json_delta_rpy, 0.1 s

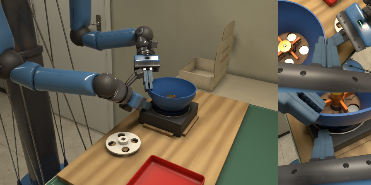R 461 113 95, 21 77 -60, 97 -26 1, 0. L 456 127 164, 49 -56 -67, -75 -66 0, 5. Base. Camera 882 -565 557, -50 74 -46, 82 57 2

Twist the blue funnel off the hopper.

{"right": {"grip": 0.01}, "left": {"position": {"x": -0.1, "y": 1.0, "z": 3.0}, "grip": 0.01}}
